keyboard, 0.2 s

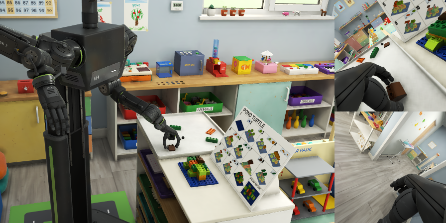R -302 489 992, 0 100 0, 63 0 -78, 81, tips 13 -10 103, 18 89 104, 3 90 105, -11 90 102, -24 88 86. L 64 886 1609, 5 99 -13, -93 0 -36, 46, tips 13 -10 105, 20 -68 106, 5 -68 105, -8 -34 55, -18 -32 50. Base. Camera 910, 2 40 92, 100 -5 0

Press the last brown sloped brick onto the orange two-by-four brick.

L> x13 thumb 0 -8 0 index 0 8 0 middle 0 8 0
